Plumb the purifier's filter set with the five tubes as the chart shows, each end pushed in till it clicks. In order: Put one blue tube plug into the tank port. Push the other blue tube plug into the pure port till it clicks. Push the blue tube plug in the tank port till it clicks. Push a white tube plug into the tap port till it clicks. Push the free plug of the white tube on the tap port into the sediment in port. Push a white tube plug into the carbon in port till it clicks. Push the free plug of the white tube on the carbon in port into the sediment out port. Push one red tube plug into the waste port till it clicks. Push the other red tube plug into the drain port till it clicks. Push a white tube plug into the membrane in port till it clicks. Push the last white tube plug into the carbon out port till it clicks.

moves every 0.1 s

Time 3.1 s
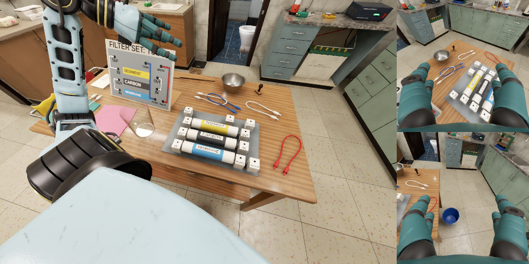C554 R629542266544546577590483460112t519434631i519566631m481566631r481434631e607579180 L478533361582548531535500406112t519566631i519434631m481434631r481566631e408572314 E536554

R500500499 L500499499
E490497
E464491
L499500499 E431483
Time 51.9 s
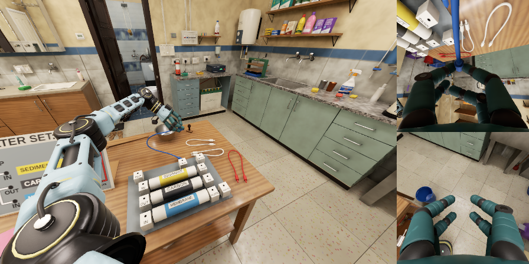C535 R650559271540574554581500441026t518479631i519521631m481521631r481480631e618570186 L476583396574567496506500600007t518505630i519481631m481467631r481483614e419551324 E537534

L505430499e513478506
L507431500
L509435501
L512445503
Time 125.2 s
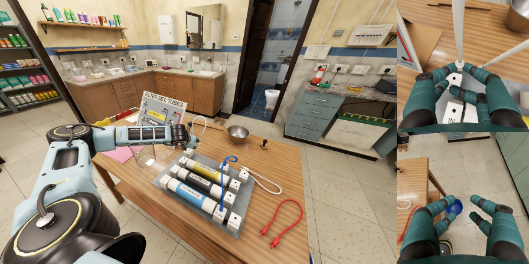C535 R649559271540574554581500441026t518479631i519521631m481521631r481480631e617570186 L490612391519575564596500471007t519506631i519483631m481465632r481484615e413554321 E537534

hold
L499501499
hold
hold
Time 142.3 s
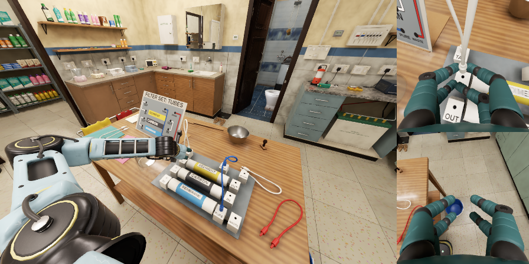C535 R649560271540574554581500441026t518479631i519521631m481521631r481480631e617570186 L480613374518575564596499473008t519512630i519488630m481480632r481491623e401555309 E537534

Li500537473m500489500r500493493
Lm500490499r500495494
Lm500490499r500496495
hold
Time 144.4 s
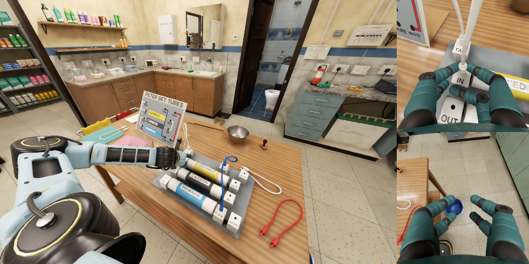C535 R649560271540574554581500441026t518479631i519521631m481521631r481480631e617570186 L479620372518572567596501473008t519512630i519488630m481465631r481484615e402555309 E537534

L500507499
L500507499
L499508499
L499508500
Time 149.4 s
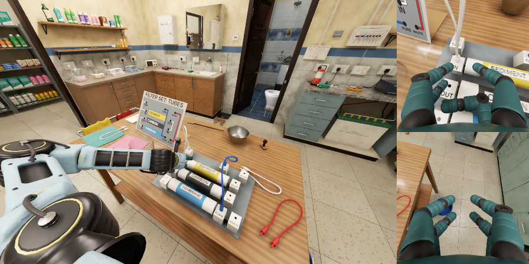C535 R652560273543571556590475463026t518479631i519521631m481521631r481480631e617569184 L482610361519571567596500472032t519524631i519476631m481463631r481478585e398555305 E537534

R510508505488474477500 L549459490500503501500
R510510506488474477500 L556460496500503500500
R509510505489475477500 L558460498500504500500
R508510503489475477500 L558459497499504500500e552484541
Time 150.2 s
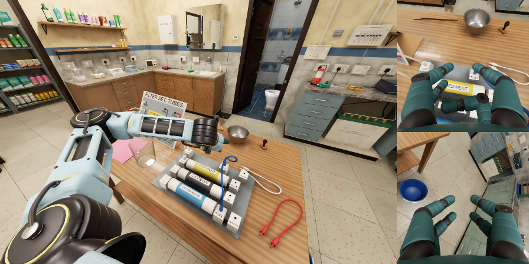C535 R657567276544564563573434517026t518479631i519521631m481521631r481480631e615567176 L519584360524573565593501464032t519524631i519476631m481463631r481478584e427546329 E537534

L555456502499507500500
L552454504499508499500
L538453511499510499500
L516454521499511499500
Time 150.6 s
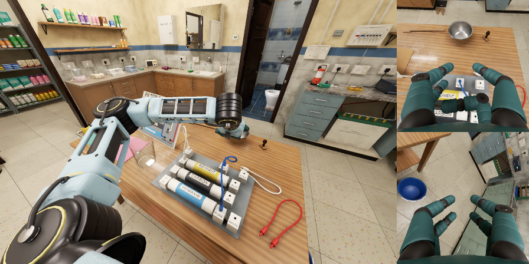C535 R657567276544564563572433518026t518479631i519521631m481521631r481480631e614567175 L535569362529574561589501455032t519524631i519476631m481463631r481478584e442539333 E537534

L488460529499511499500
L462472533500510499500
L445483532500509499500
L436492530500507500500
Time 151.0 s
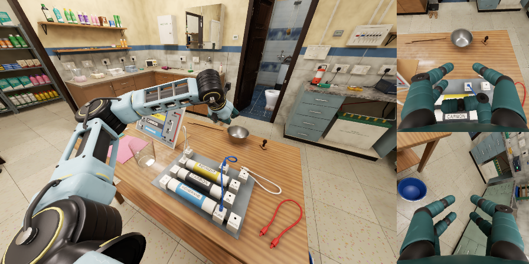C535 R657567276544564563572433518026t518479631i519521631m481521631r481480631e614567175 L524561372537574556584500445032t519524631i519476631m481463631r481478584e433539331 E537534

L434496528500505500500
L435498526500504500500
L441499522
L450499518
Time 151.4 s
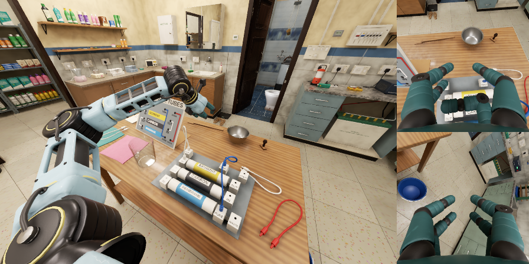C535 R657567276544564563572433518026t518479631i519521631m481521631r481480631e615567175 L504560380540574554581500441032t519524631i519476631m481463631r481478584e417545323 E537534

L464500513
L480500507
L491500503500500501500
hold
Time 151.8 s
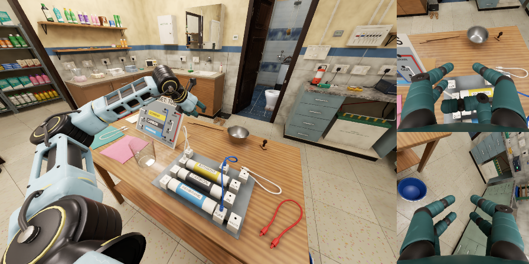C535 R657567276544564563572433518026t518479631i519521631m481521631r481480631e615567175 L497560383539574554581500441032t519524631i519476631m481463631r481478584e412547320 E537534

L499499499
R499499499
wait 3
L500499499
hold
hold
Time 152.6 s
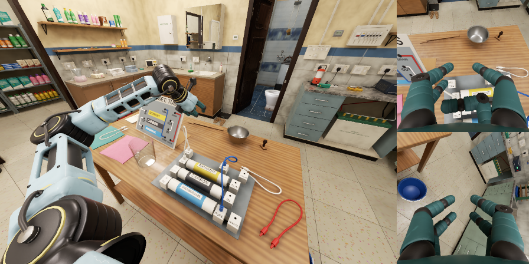C535 R657567276544564563572433518026t518479631i519521631m481521631r481480631e615567176 L497560383539574554581501441032t519524631i519476631m481463631r481478584e412547320 E537534

B500499502
B498497508
B496493516
B494488525
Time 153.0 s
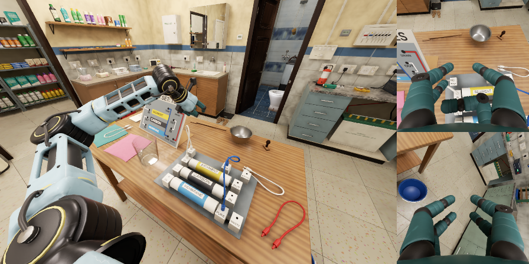C535 R657567276544564563572433518026t518479631i519521631m481521631r481480631e614567174 L497560383539574554581500441032t519524631i519476631m481463631r481478584e413546320 E537534

B492484533
B491481541
L501499498 B490478548
B488474556
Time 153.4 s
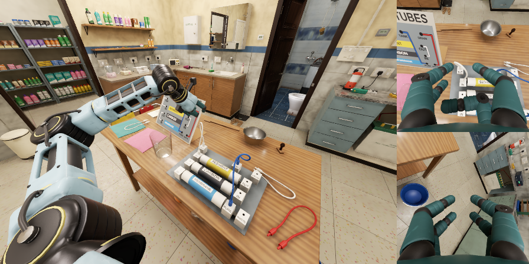C535 R657567276544564563572433518026t518479631i519521631m481521631r481480631e613567174 L497560383539574554581500441032t519524631i519476631m481463631r481478584e414546323 E537534

B487471562
B486469567
B485467571
B484465576
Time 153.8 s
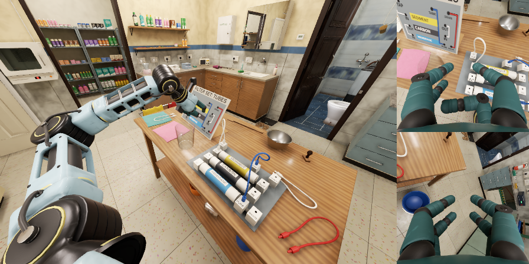C535 R657567276544564563572433518026t518479631i519521631m481521631r481480631e613567174 L497560383539574554581500441032t519524631i519476631m481463631r481478584e414546324 E537534

B484463579
B483462581
B483461582
B483461582
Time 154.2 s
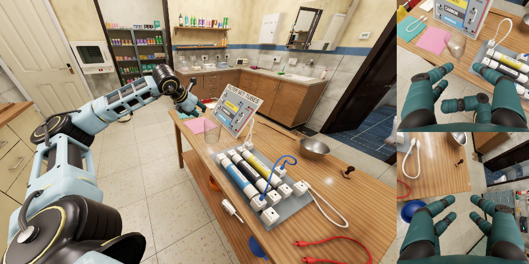C535 R657567276544564563572433519026t518479631i519521631m481521631r481480631e613567173 L497560383539574554581500441032t519524631i519476631m481463631r481478584e415546323 E537534

B483462581
B483463580
B484463578
B485465575
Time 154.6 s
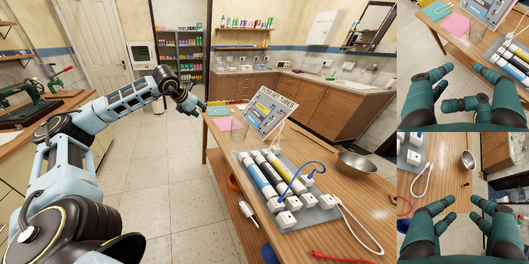C535 R657567276544564563572433518026t518479631i519521631m481521631r481480631e613567175 L497560383539574554581500441032t519524631i519476631m481463631r481478584e414547324 E537534

B486467570
B486470566
B487473559
B489476552
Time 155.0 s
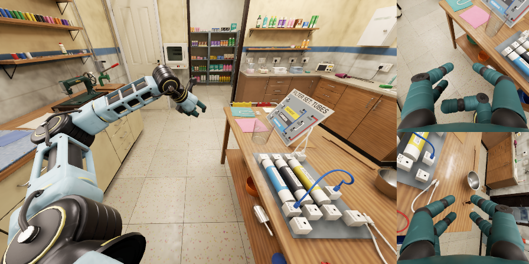C534 R657567277544564563572433518026t518479631i519521631m481521631r481480631e613567177 L497559384539574555581501441032t519524631i519476631m481463631r481478584e413547324 E537534

B490479545
L499502502 B492482539
R497498498500500499500 B493485530
R498498498 B495489521
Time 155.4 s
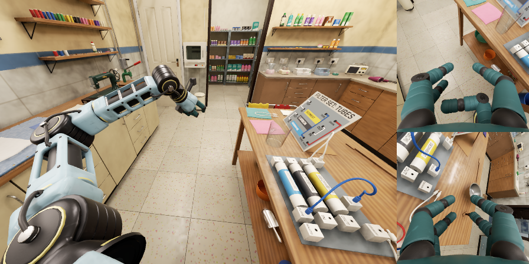C535 R657567276544564563572433518026t518479631i519521631m481521631r481480631e615567176 L497560383539574554581500441032t519524631i519476631m481463631r481478584e413547322 E537534

B497494513
hold
hold
hold
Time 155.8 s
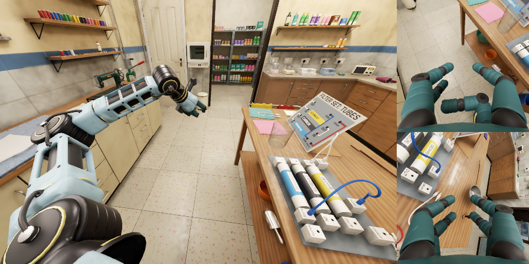C535 R657567276544564563572433519026t518479631i519521631m481521631r481480631e615567176 L497560383539574554581501441032t519524631i519476631m481463631r481478584e412547320 E537534

hold
hold
hold
hold
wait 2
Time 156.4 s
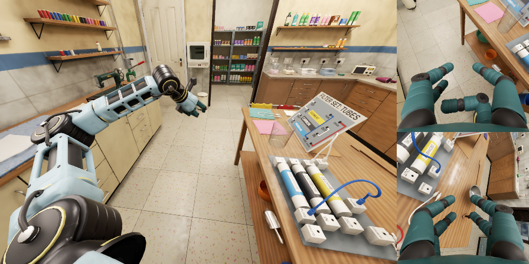C535 R657567276544564563572433519026t518479631i519521631m481521631r481480631e615567176 L497560383539574554581501441032t519524631i519476631m481463631r481478584e412547320 E537534

E492500
E470500
E439501
E406501
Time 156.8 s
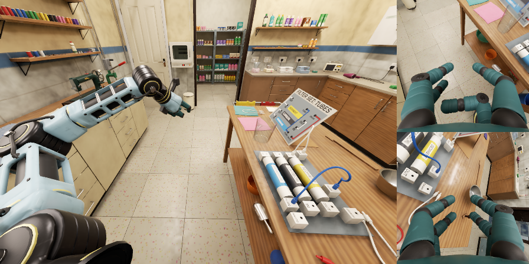C535 R648567299534564569568433529026t518479631i519521631m481521631r481480631e621567194 L473560381530574560589501454032t519524631i519476631m481463631r481478584e399546306 E528535

E378501
E360501
E355502
E362502
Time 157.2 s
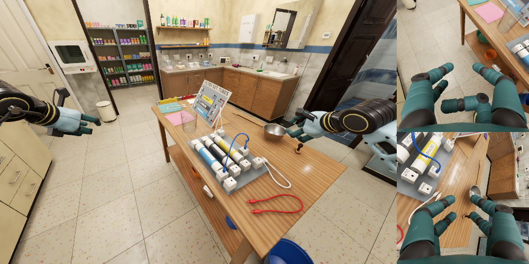C535 R584567369490564576540433562026t518479631i519521631m481521631r481480631e620567267 L393560340492574566599501511032t519524631i519476631m481463631r481478584e374546236 E494535

E380501
E408501
E444500
hold
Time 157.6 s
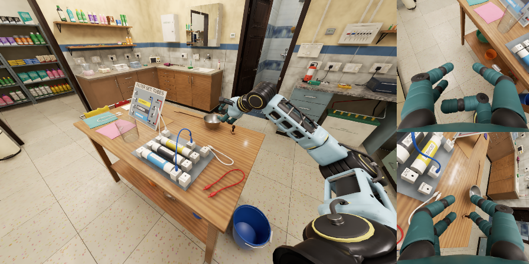C535 R525567390462564567514433573026t518479631i519521631m481521631r481480631e598567309 L360560292468574559588501548032t519524631i519476631m481463631r481478584e380546188 E472535

hold
hold
hold
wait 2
R500485499503495496500
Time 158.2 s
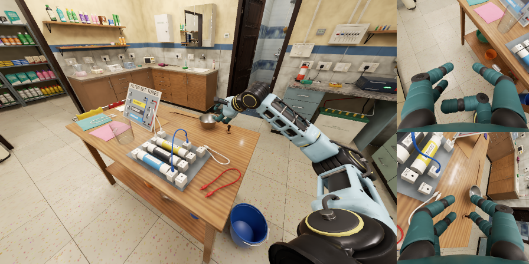C535 R522567391461564566513433573026t518479631i519521631m481521631r481480631e596567311 L359560289467574558587501549032t519524631i519476631m481463631r481478584e381546186 E471535

R501471500507489491500
R502462501511483486500
R503462503514478482500
R504469504516475480500
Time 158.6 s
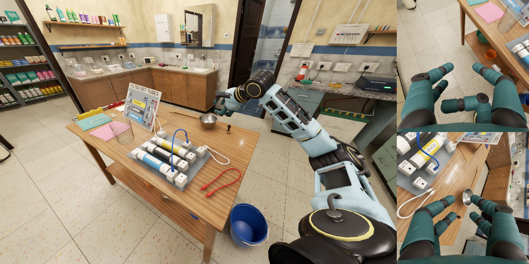C535 R523557391458563566492425566026t518479631i519521631m481521631r481480631e594565313 L359560289467574558587501549032t519524631i519476631m481463631r481478584e381546186 E471535

R505477505517474479500
R506489506517473478500
R506500506517473478500
R506512506517473478500
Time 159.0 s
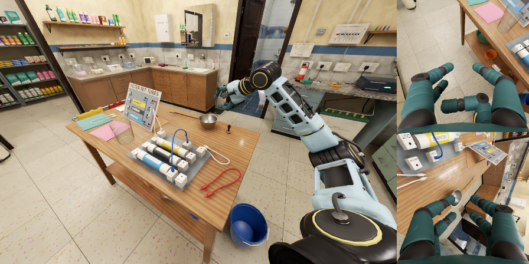C535 R524552394453561564456421542026t518479631i519521631m481521631r481480631e594563314 L359560289467574558587501549032t519524631i519476631m481463631r481478584e381546186 E471535

R505520506517473479500
R505527505517473479500
R505532504517473479500
R504536503517474478500
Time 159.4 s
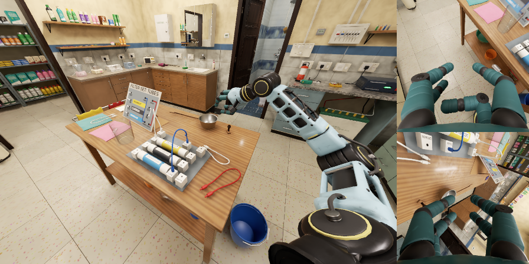C535 R526560396448560561429430509026t518479631i519521631m481521631r481480631e598562310 L359560289467574558587501549032t519524631i519476631m481463631r481478584e381546186 E471535

R504539503517474478500
R503543503517473478500
R503546503517473478500
R502550502517473478500
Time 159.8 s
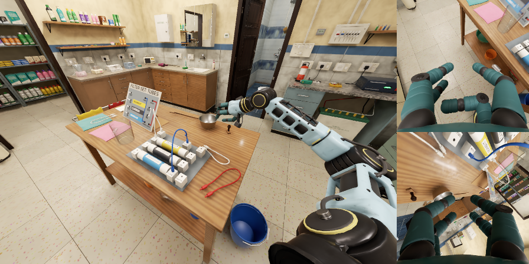C535 R527574397445562557417451473026t518479631i519521631m481521631r481480631e601562307 L359560289467574558587501549032t519524631i519476631m481463631r481478584e381546186 E471535

R502553501517474478500
R502558501517474479500
R502562501516474479500
R501565500515476480500
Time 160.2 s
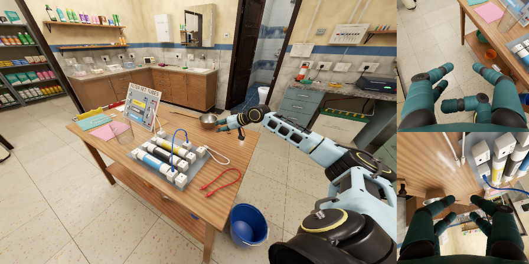C535 R528593398444564552422479441026t518479631i519521631m481521631r481480631e601566306 L359560289467574558587501549032t519524631i519476631m481463631r481478584e381546186 E471535

R501565500513479483500
R501557499509486488500
R501546499506492493500
R500528498
